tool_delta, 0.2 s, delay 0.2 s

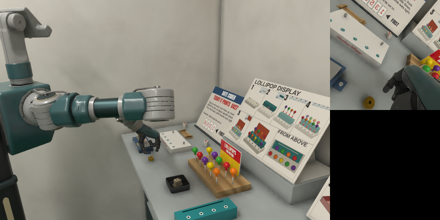R -82 519 1021, 0 100 0, 96 0 29, 24, tips 15 20 124, 15 74 125, 6 44 74, -10 40 66, -22 39 59. Base. Camera 1377, -1 31 95, 100 4 0

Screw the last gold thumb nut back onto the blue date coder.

R510499526500500500499t500500500i500500500m500500500r500500500l500500500 B500500500
